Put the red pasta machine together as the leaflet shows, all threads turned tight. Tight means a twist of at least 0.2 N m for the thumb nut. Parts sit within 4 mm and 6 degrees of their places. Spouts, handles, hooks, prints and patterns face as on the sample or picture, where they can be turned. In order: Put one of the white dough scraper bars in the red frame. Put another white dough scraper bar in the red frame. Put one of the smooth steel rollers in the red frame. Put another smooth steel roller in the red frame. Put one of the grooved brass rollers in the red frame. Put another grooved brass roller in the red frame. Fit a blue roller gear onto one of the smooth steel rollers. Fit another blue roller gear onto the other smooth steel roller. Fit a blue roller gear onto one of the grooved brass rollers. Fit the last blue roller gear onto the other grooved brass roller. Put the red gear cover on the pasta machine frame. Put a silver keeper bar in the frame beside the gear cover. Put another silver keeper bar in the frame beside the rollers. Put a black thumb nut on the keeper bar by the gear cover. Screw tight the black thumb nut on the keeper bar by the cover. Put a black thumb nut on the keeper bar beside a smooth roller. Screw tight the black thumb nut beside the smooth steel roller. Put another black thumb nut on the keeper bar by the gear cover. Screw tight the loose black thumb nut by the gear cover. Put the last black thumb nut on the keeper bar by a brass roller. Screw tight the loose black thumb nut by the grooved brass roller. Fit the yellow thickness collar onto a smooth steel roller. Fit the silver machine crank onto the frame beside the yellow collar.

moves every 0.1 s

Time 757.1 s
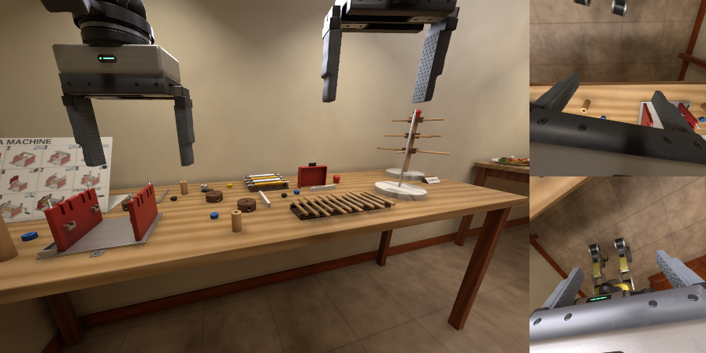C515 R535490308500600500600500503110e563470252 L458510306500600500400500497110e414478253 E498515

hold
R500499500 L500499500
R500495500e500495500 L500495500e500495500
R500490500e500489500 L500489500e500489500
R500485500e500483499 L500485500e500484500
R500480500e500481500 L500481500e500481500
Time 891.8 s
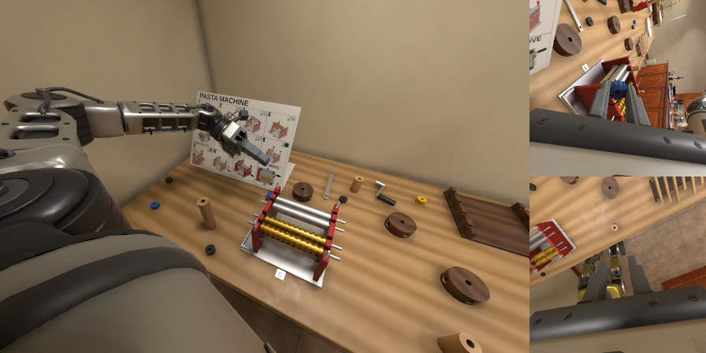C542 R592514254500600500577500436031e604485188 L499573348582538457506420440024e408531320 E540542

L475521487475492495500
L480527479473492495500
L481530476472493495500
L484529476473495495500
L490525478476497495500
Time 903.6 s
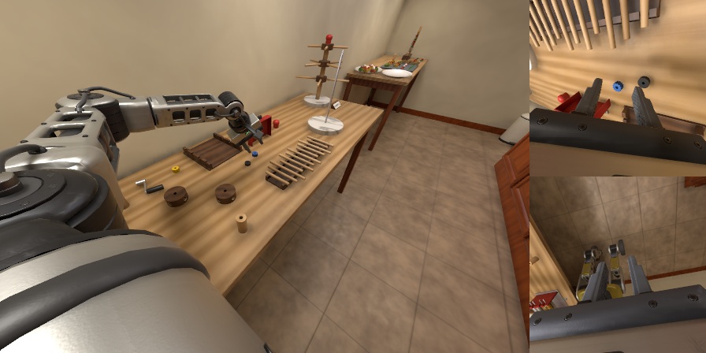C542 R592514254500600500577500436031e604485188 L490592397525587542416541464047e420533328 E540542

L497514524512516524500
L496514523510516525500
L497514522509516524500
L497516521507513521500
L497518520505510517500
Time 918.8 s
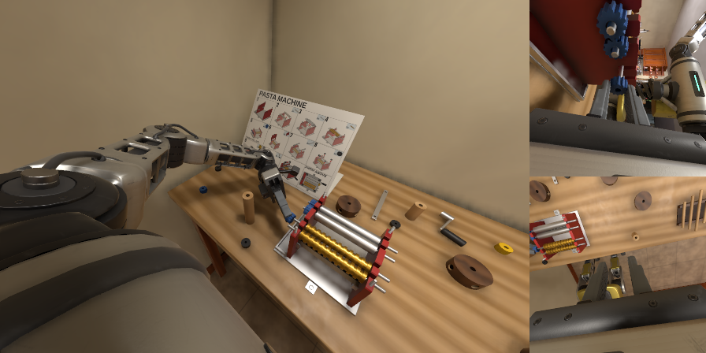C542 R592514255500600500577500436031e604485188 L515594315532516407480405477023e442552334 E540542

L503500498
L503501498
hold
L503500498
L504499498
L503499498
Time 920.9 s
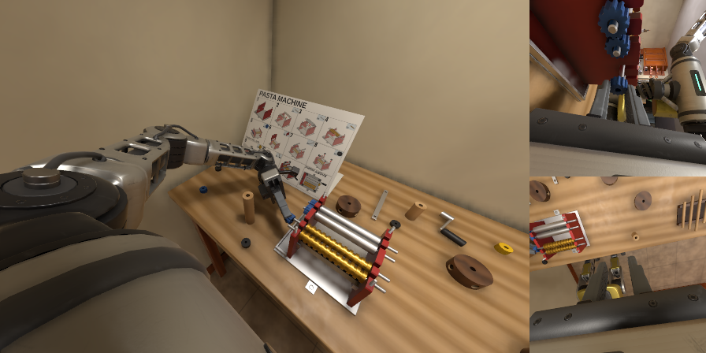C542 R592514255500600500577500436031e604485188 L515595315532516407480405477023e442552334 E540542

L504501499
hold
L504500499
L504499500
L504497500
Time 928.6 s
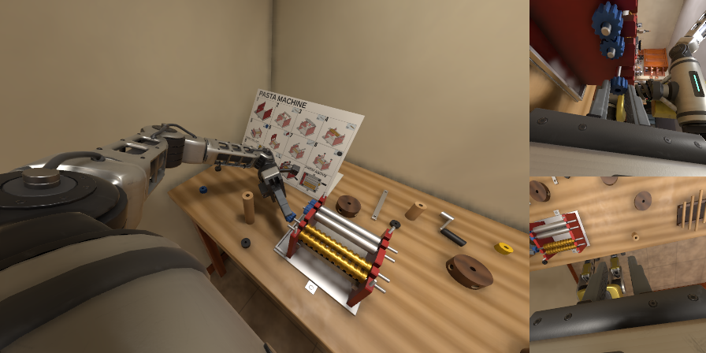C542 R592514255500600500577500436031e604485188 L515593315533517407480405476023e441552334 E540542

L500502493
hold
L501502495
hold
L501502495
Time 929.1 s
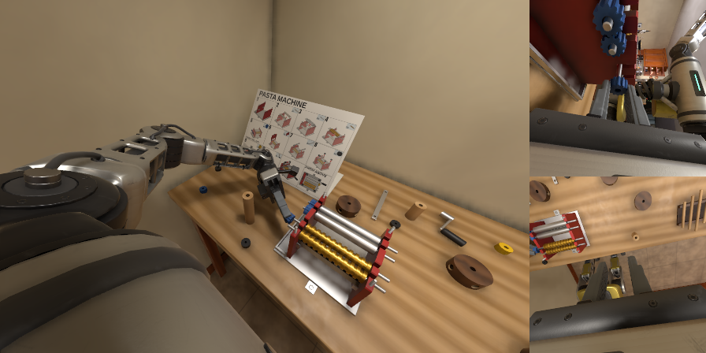C542 R592514255500600500577500436031e604485188 L515594314533516407480405476023e441552333 E540542

L501503496
L502503496
hold
L503502497
L503503498
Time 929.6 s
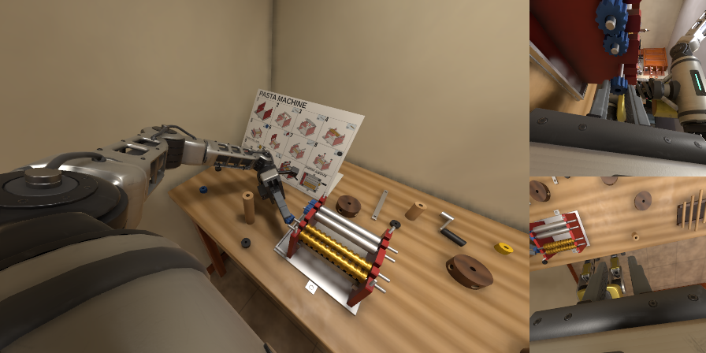C542 R592514255500600500577500436031e604485188 L515594314532516407480405477023e441552333 E540542

L503503498
L503502498
L504502499
hold
hold
L503500499
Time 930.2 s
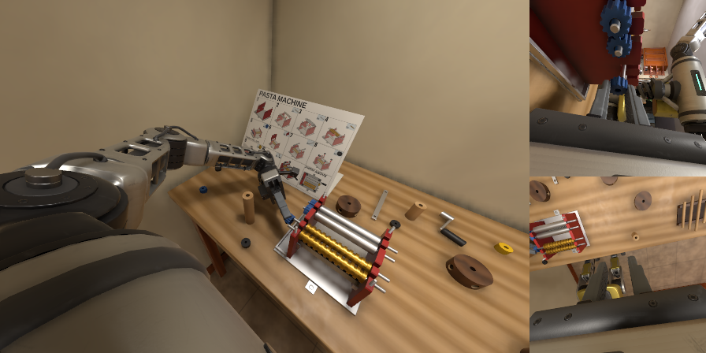C542 R592514255500600500577500436031e604485188 L515595315532516407480405477023e442553333 E540542

L504500499
hold
L504499500
L505499500
hold
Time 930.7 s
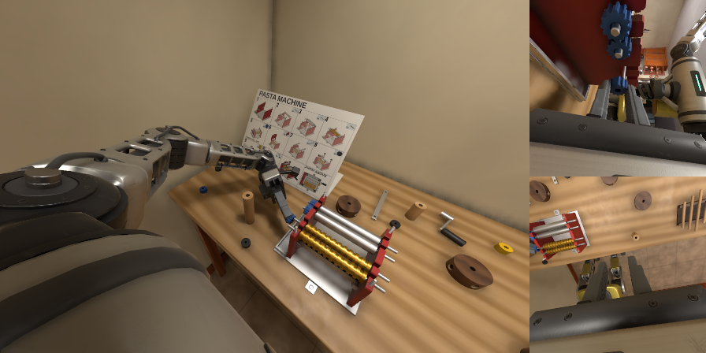C542 R592514255500600500577500436031e604485188 L516595315532516407480405477023e443553334 E540542

L504499499
L504498500
hold
L504498499
L503499498
L504499497
hold
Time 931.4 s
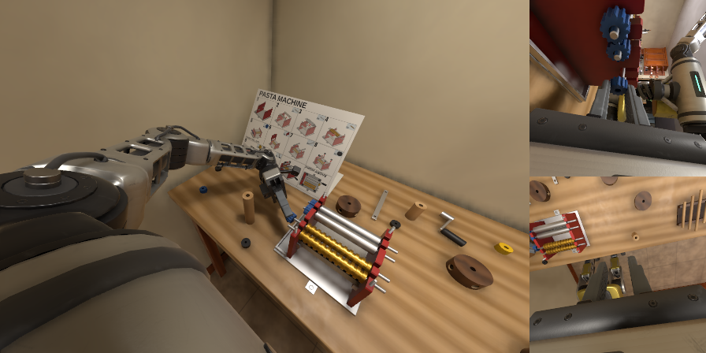C542 R592514255500600500577500436031e604485188 L516595316532516407480405476023e443553334 E540542

L503500497
L503499498
hold
L503498498
L503497498
L504496498
hold
L503497498
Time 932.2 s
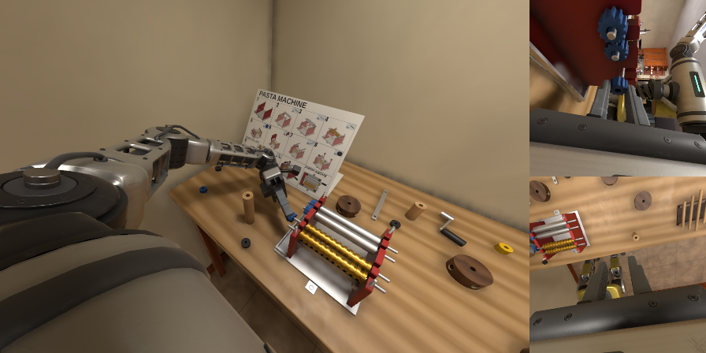C542 R592514254500600500577500436031e604485188 L516594316532517407480405476023e443553334 E540542

L503496498
hold
L503498497
hold
L501499499
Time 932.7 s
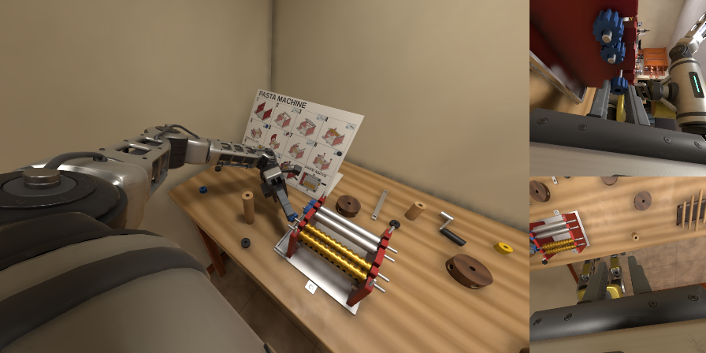C542 R592514255500600500577500436031e604485188 L517593315532517407480405476023e443552334 E540542

L501499499
L502500498
L503500497501500500500
L504500496
L505500496
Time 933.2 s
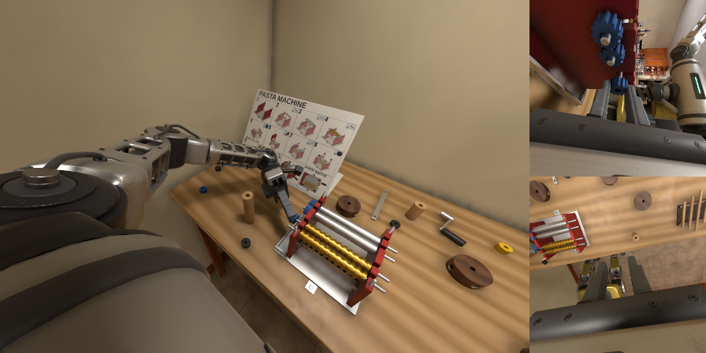C542 R592514255500600500577500436031e604485188 L518593314532517407480405475023e443552334 E540542

L506500495
L507500494
hold
L507499494
L507499493
L508499493500501499500
hold
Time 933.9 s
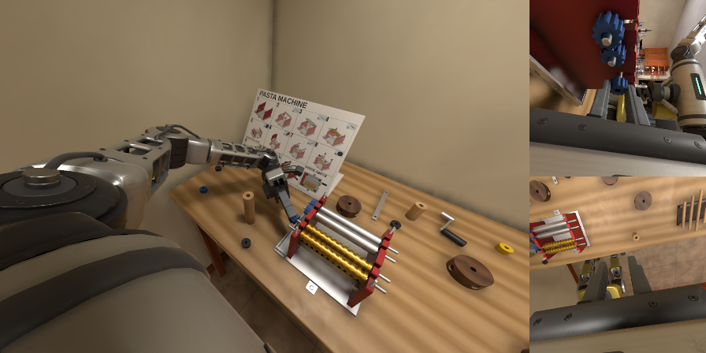C542 R592514254500600500577500436031e605485188 L518594314531517407480405476023e444552334 E540542

L507499492
L507499493500500500500
L501500499
hold
hold
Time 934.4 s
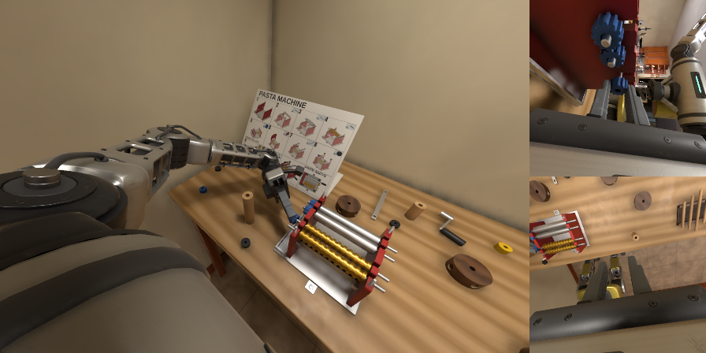C542 R592514255500600500577500436031e604485188 L518594314531517406480405476023e444553334 E540542

hold
hold
L502500499
L504500497
L506500495
L508500493
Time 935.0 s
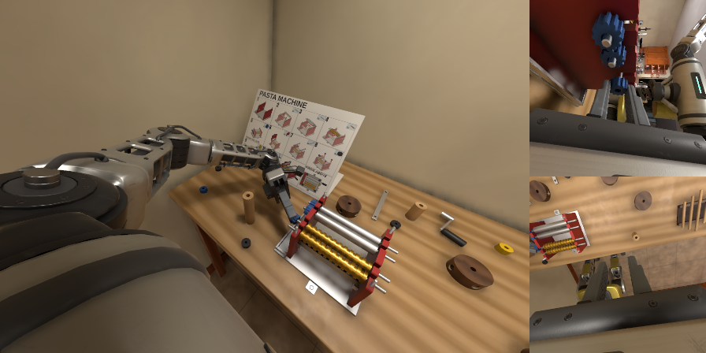C542 R592514254500600500577500436031e605485188 L518594314531517406480405476023e444553334 E540542

L510499492
L511499491
L511499491
L508499494
L506499496
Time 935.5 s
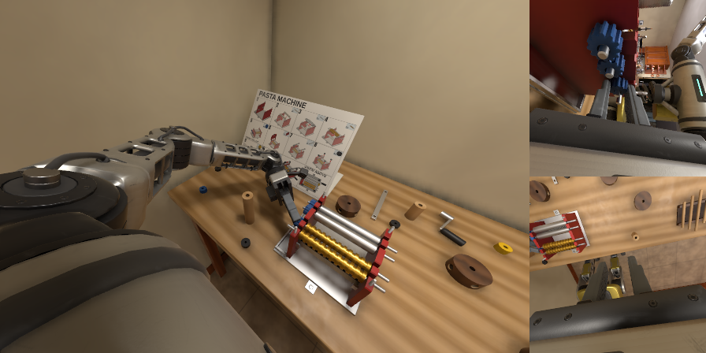C542 R592514255500600500577500436031e604485188 L520594312531517406480405476023e445553334 E540542

L508499494
L510499493
L511499492
L511499492
hold
L511499492
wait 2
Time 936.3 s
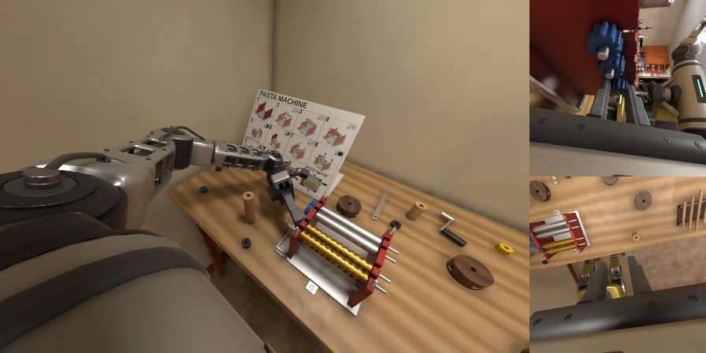C542 R592514254500600500577500436031e605485188 L521594311530518406480405476023e446553334 E540542

L510499493
L508499494
L507499495
L506499496500499500514
L506499497
L504500497
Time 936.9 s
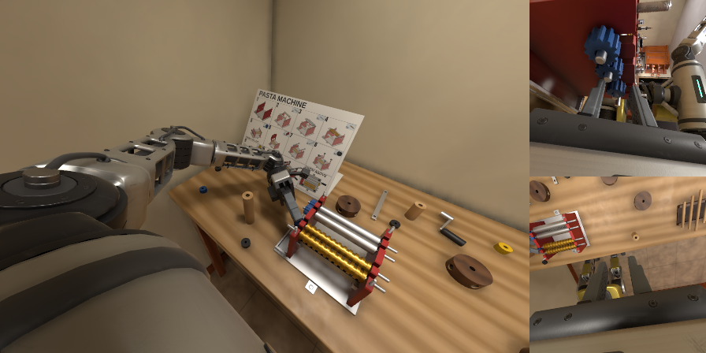C542 R592514255500600500577500436031e604485188 L521593311530518406480405476037e446553334 E540542

hold
L502501499
L496501503
L489500509
L482498515
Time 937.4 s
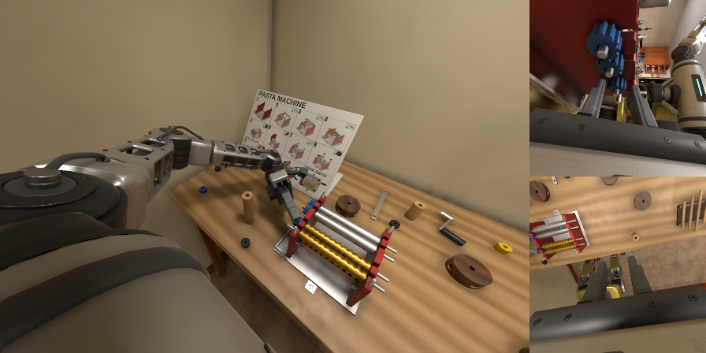C542 R592514255500600500577500436031e604485188 L519593313531518406480405475037e444553334 E540542

L478495519500500501500
L479495521502500507500
L482497520504501515500
L485500518507501523500
L488502516509501528500
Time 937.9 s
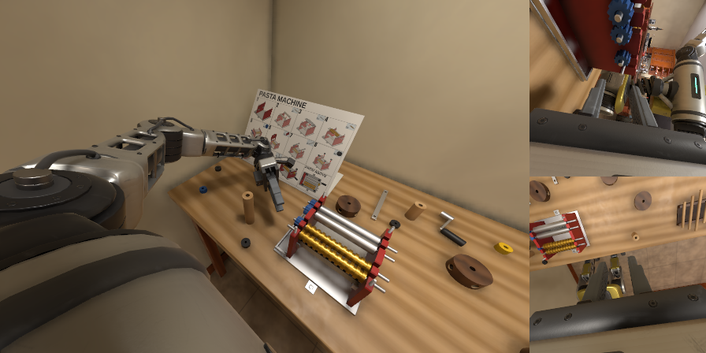C542 R592514255500600500577500436031e604486188 L509592323525529408499405470037e441548335 E540542

L488502516510499530500
L488503517511497530500
L487503518512496529500e504481504
L488502519513495528500
L488502519514494528500
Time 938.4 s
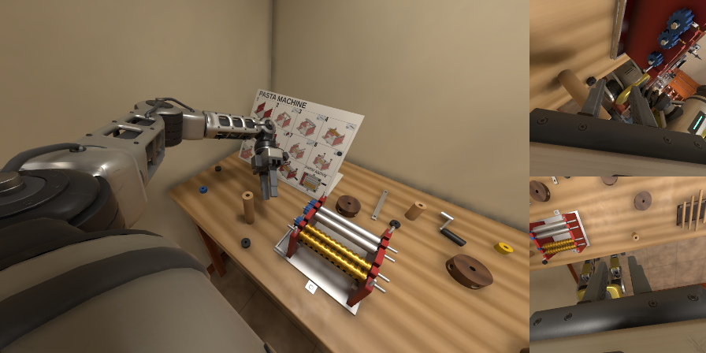C542 R592514255500600500577500436031e604485188 L502593332507556418550427454037e444539337 E540542

L488502519515492527500
L487502519516491526500
L487502519517490524500
L487502518518489523500
L486502518518488522500
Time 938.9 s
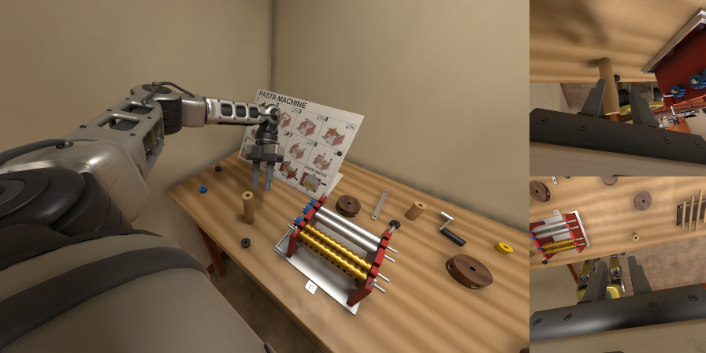C542 R592514255500600500577500436031e604485188 L496594343487577438583474451037e445532338 E540542

L486502516519487521500
L486502515521487520500e498487499
L485502513522486518500e496486499
L484502512522486517500
L483503511523485515500
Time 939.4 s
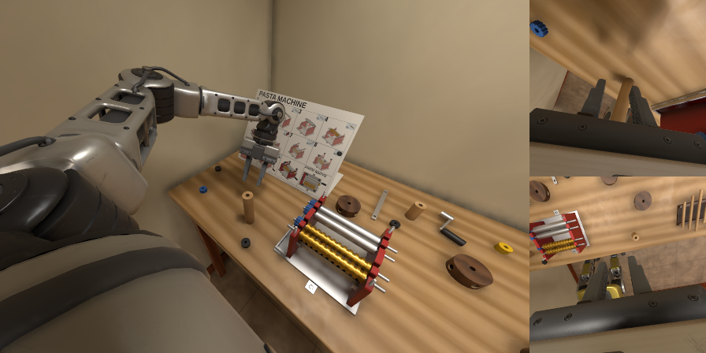C542 R592514255500600500577500436031e604485188 L487595350469589465594522473037e443525338 E540542

L481503510524485514503
L479504508525485512500
L477505506525485510500
L476505503526484509500
L475505501527484507500
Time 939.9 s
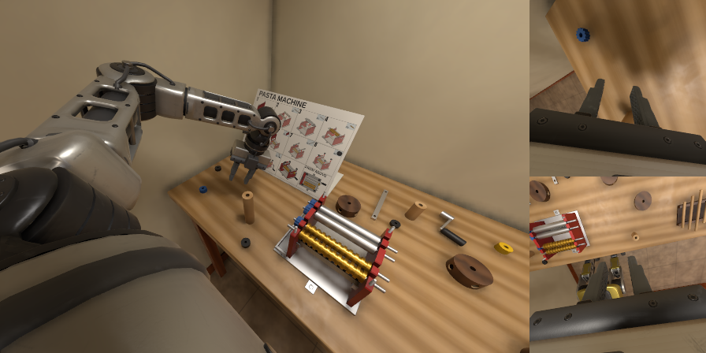C542 R592514255500600500577500436031e604485188 L477597354457590493589543511040e436523336 E540542

L475506499527485506500
L474506497528486504504
L474506496528486502500
L474506495528486501500
L475506496529487499500
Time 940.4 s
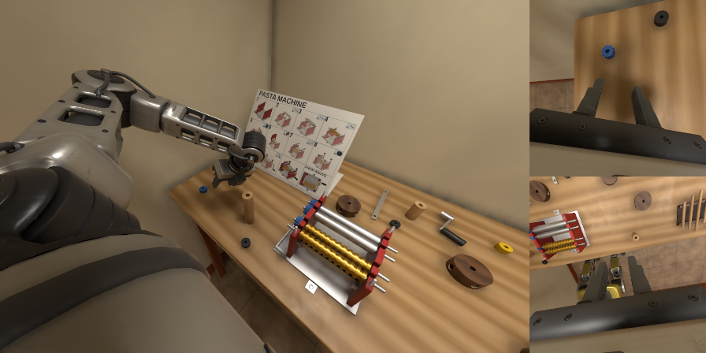C542 R592514255500600500577500436031e604485188 L462601353447580528575529559044e426526332 E540542

L476506497529489498500
L476508499524491497500
L478510501518493497503e486511491
L482511505510496498500e488510492
L487511507e493506495
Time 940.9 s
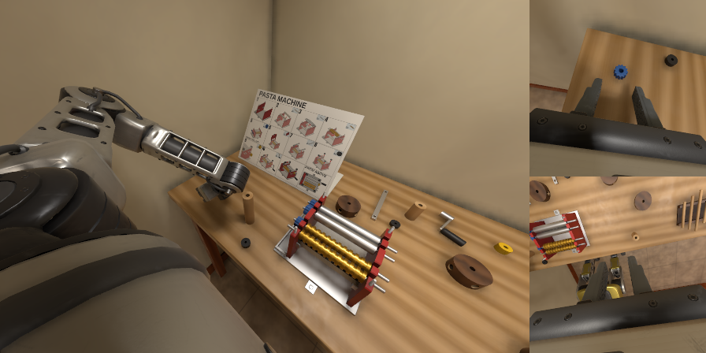C542 R592514255500600500577500436031e604486188 L450606353444567549566500575047e419532328 E540542

L494507506e495503497
hold
hold
L500500500
L500501501
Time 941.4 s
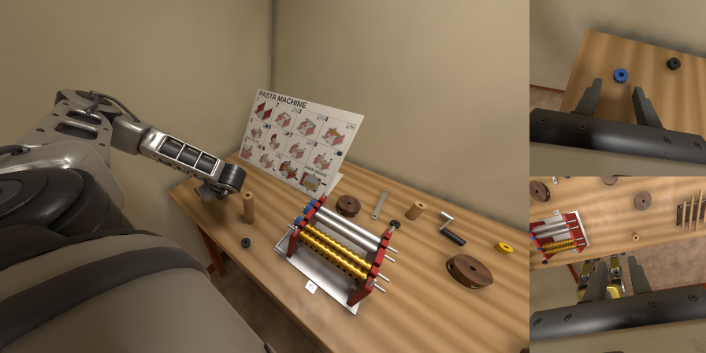C542 R592514255500600500577500436031e604485188 L448607354444567549566500575047e417532327 E540542

L497503506500501501500
L494506511500502501500
L490511513
L488514512
L488514511
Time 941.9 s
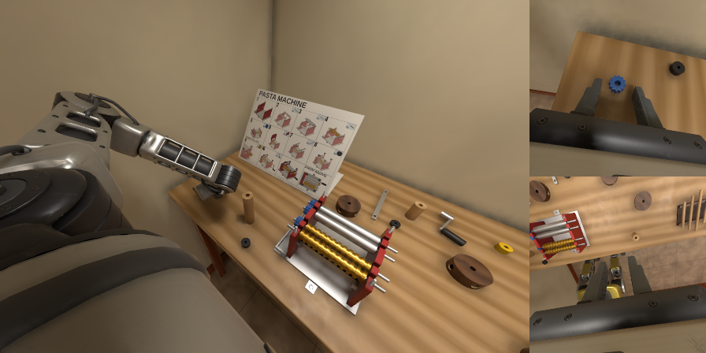C542 R592514255500600500577500436031e604485188 L444612360445567550567500574047e416533326 E540542

L490511509
L494506505
L498502501
hold
L501500500500500500460
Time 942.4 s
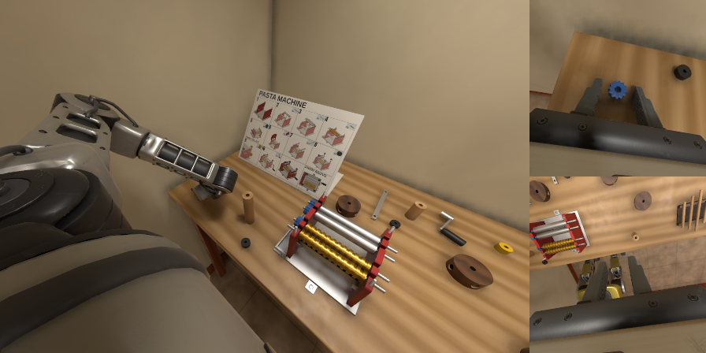C542 R592514255500600500577500436031e604485188 L442615362445567550567500574047e416534326 E540542

L500500500500500500460
L500500500500500500460
L500500500500500500490
L501499500500500500490
L501494500500500500490
L502488498
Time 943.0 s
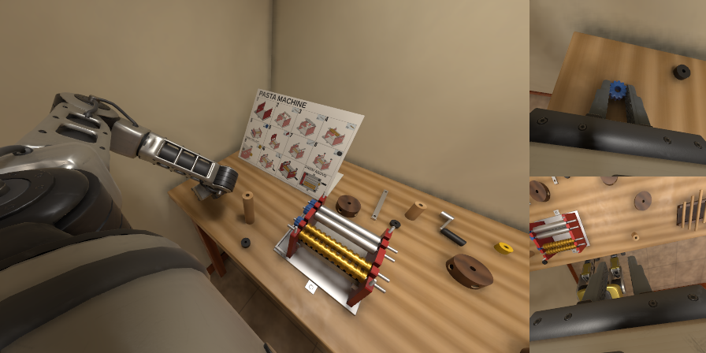C542 R592514255500600500577500436031e604485188 L442614362445567550567500574024e416533326 E540542

L506485493
L513484488
L518483485
L519483483
L515487486
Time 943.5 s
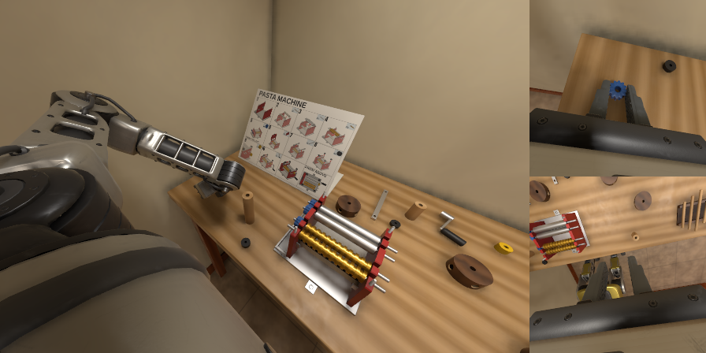C542 R592514255500600500577500436031e604485188 L449605355445567550567500574024e417532327 E540542

L510491491
L505496495
hold
hold
hold
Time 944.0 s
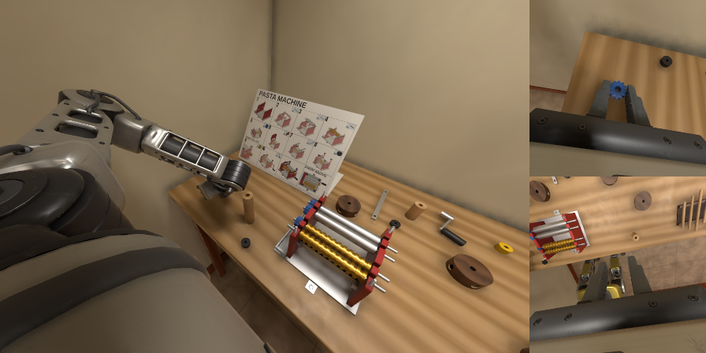C542 R592514255500600500577500436031e604485188 L452602353445567550567500574024e418532328 E540542

L508500502495499498500
L517500504488498497500
L528500507481496495500
L537500508475495493500
L542499508472495490500
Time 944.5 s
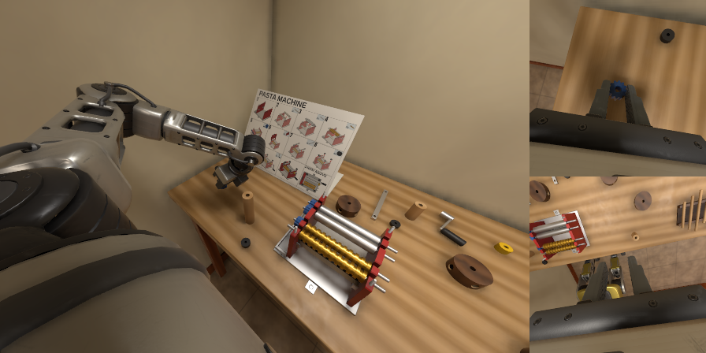C542 R592514255500600500577500436031e604485188 L465602356449583522563519575024e425531332 E540542

L543498507472495489500
L543497507472495489500
L544497507472496488500
L544496506473496487500
L541495505473495486500
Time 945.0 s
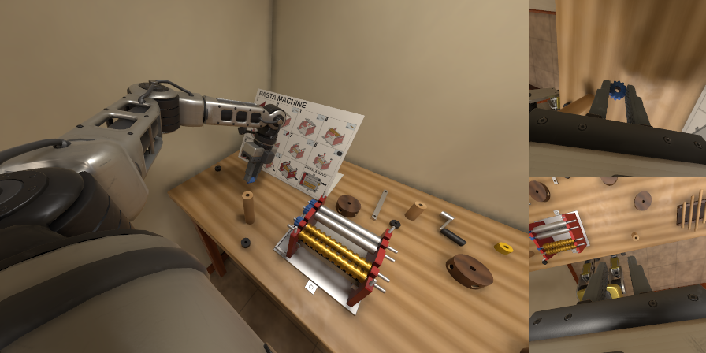C542 R592514255500600500577500436031e604485188 L487601359466591477564540566024e444532338 E540542

L537495500473495485500
L531495493474494486500
L524494484476489493500
L518493476478485500500
L511493467478483506500
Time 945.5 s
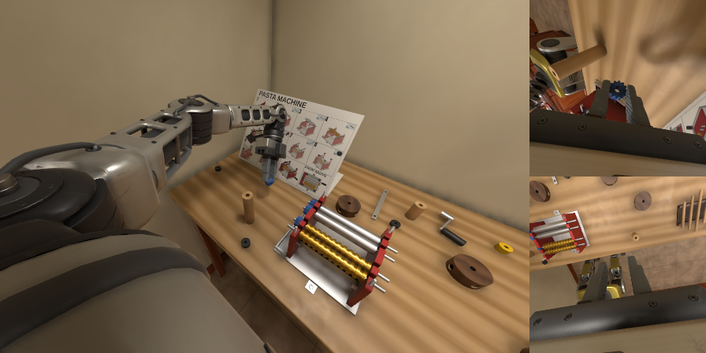C542 R592514255500600500577500436031e604485188 L503597351491572431559560554024e460539339 E540542

L504493460478483510500
L499493454477484512500
L497492450476485513500
L496492450476486514500
L499493453477488514500
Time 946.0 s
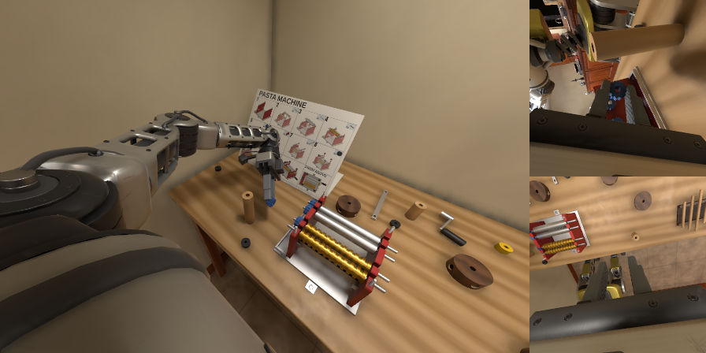C542 R592514255500600500577500436031e604485188 L503593326502535406528590534024e450546337 E540542

L508497459483492510500
L515501465491496505500
L517503475497498502500
L514504485
L508503493500500500500
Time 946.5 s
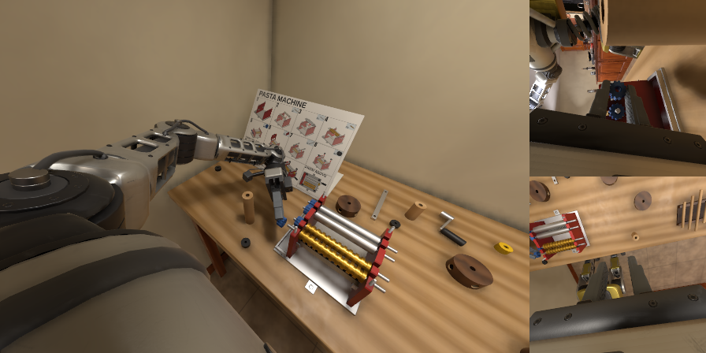C542 R592514255500600500577500436031e604485188 L509594312505523403520595524024e448550336 E540542

hold
hold
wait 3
L502499499
L504499498
L505499497
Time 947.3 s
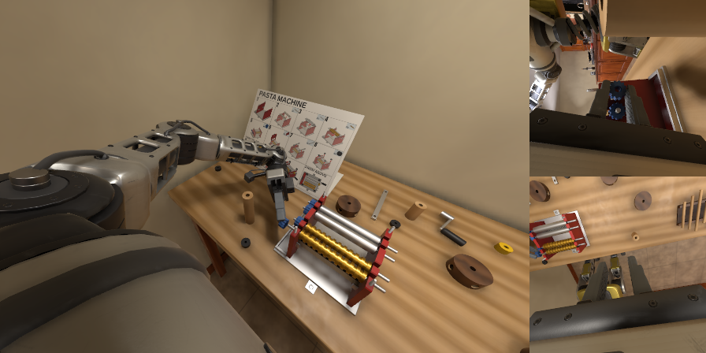C542 R592514255500600500577500436031e604485188 L511594311505523403520595524024e449550336 E540542

L505500497
L504500496
L504500496
L504500496
L504500496
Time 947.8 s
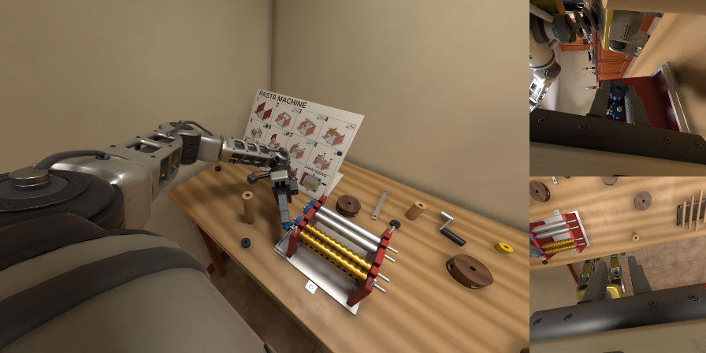C542 R592514255500600500577500436031e604485188 L513594309505523403520595524024e450551336 E540542

L504500497
L505500497
L505500497
L504500496
hold
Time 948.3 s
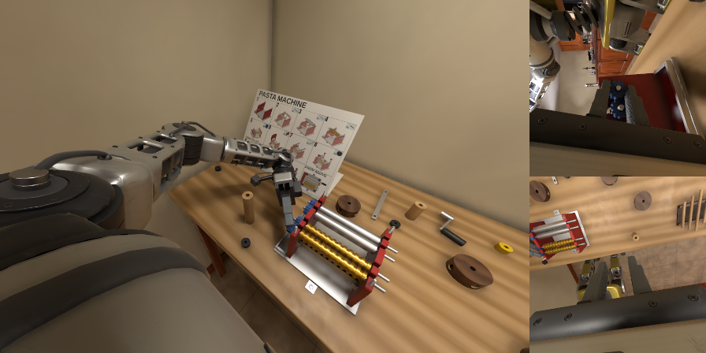C542 R592514255500600500577500436031e604485188 L515594308505523403520595524024e452551336 E540542

L501500499
hold
hold
R503503497500506500500 L501500500500500500513
R507506493500514500500 L499500501
R512509489500522500500 L494500505
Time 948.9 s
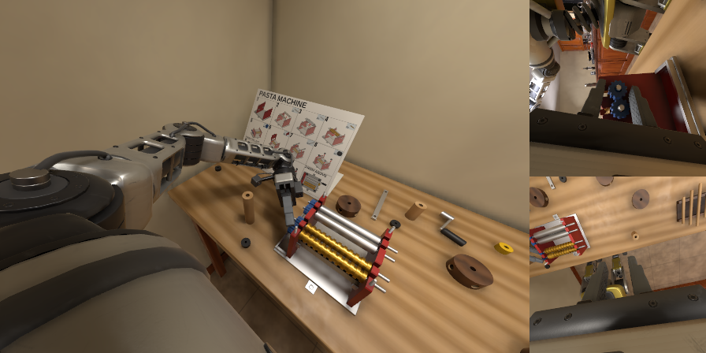C542 R593515254500600500573500431031e605486187 L516594307505523403520595524037e452551336 E540542

R515510487500528500500 L487500510
R516512486500531500500e501506481 L482497515
R516513485500532500500 L481494516501500500500
R516513484500532500500 L485485514505501498500
R517513484500533500500 L490475510510502495500
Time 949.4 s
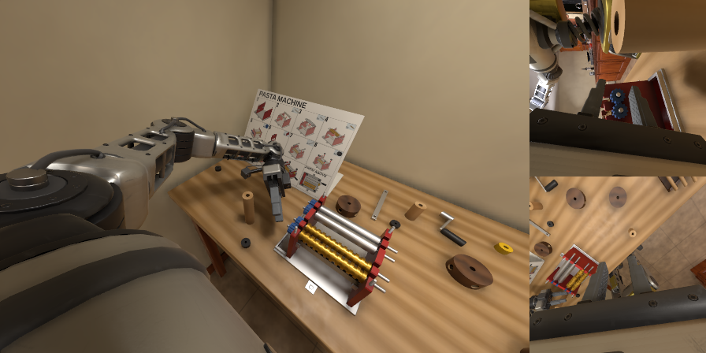C542 R602522245500600500521500402031e606491177 L507591314505526404521594526037e446548336 E540542

R517512484500533500500 L496463507517503492500
R516512484500532500500e500510484 L500455504523505490500
R516513485500532500500e499509484 L502449503527507489500e483464500
R517513485500532500500 L502447504528508490500e490465500
R517513485500532500500 L503446505528509491500e494468499
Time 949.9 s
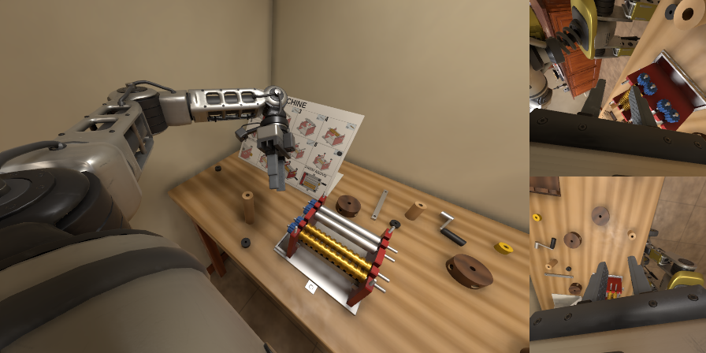C542 R611529237500600500461500408031e606497169 L507566317504563423540570559037e436531336 E540542

R517513485500533500500 L503446505527511491500
R516513485500533500500 L503445506527512492500
R516513485500532500500e503519489 L503445506527512494500e511464499
R517513484500532500500 L503444506527513495500e511452494
R517513484500532500500 L503444506527514496500e510445488
